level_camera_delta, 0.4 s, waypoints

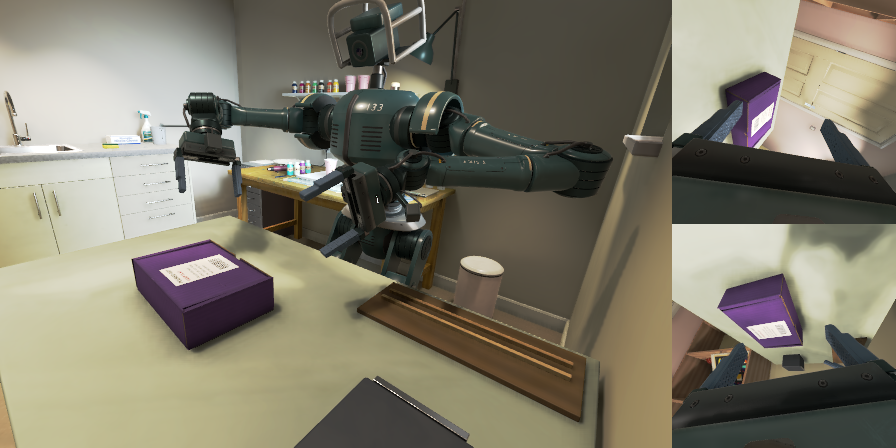R -268 163 683, 21 82 -53, 76 20 62, 110. L -21 172 498, -79 39 -47, -28 -92 -29, 110. Base. Camera 342, 1 32 95, 100 -4 0

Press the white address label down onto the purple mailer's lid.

done
